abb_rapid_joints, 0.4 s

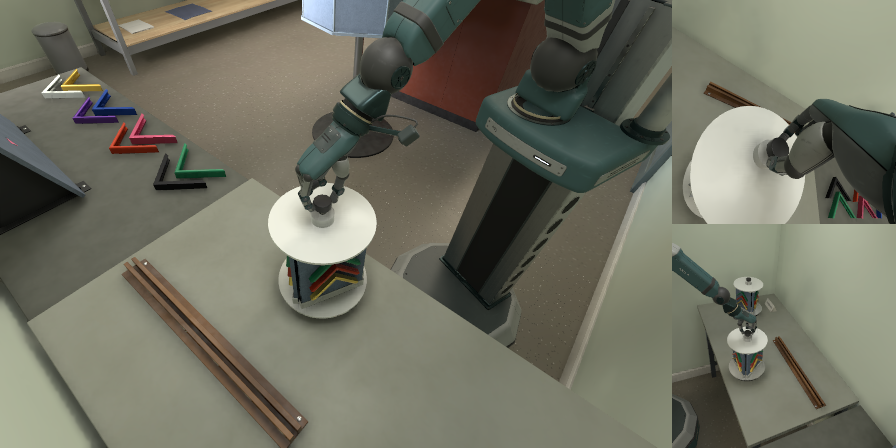R joints 2 23 110 10 0, 626 0 272, 0 0 -100, 100 -3 0, 16, tips 15 25 124, 15 68 125, 6 45 62. Torso joints 698. Base. Camera 837 381 706, -35 -56 -75, -86 51 3
MoveAbsJ [1.5,23.4,110.0,9.7,0.1], vmax, fine, tool0;
g_MoveTo 16.4;
Set_thumb [15.1,24.7,123.9];
Set_index [15.3,67.7,124.9];
Set_middle [6.2,44.6,62.4];
Set_torso [697.8];
Set_base [0.0,0.0,0.0];

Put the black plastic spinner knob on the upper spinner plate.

MoveAbsJ [1.5,24.1,110.3,8.8,0.1], vmax, fine, tool0;
g_MoveTo 2.3;
Set_thumb [14.9,26.0,123.8];
Set_index [15.1,67.9,126.0];
Set_middle [6.2,44.6,62.3];
Set_base [0.1,0.0,0.0];
